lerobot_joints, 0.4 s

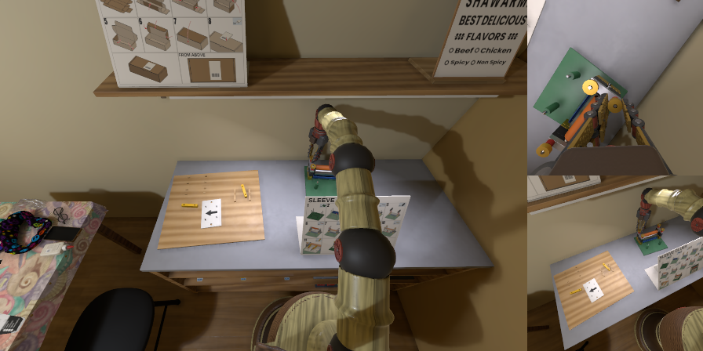R joints -7 58 11 43 0 68 -131, 845 110 137, 0 1 -100, 66 75 0, 27. Torso joints 268. Base. Camera 56 210 932, 60 14 -79, 22 -98 0
{"j1.pos": -7.5, "j2.pos": 58.3, "j3.pos": 11.0, "j4.pos": 42.6, "j5.pos": 0.5, "j6.pos": 67.7, "j7.pos": -131.4, "grip.pos": 20, "t1.pos": 267.7, "forward.pos": 0.0, "left.pos": 0.0, "turn_left.pos": 0.0}

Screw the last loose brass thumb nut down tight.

{"j1.pos": -7.5, "j2.pos": 58.1, "j3.pos": 11.1, "j4.pos": 42.8, "j5.pos": 0.4, "j6.pos": 67.5, "j7.pos": -103.9, "grip.pos": 0, "t1.pos": 267.7, "forward.pos": 0.1, "left.pos": 0.1, "turn_left.pos": 0.0}
